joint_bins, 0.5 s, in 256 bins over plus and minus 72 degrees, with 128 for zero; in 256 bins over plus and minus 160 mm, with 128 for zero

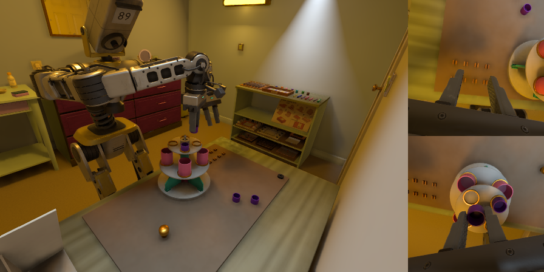R joints 97 1 -80 63 92 -103 -138, 488 35 261, -1 0 -100, 37 -93 0, 28. L joints 94 70 -90 128 74 -76 -129, 427 249 193, 42 -6 -91, -15 -99 0, 40. Torso joints 390. Base. Camera 883 -454 547, -52 72 -46, 79 61 6

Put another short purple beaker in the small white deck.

125 126 123 127 127 135 121 55 128 128 128 128 128 128 128 93 127 128 128 128
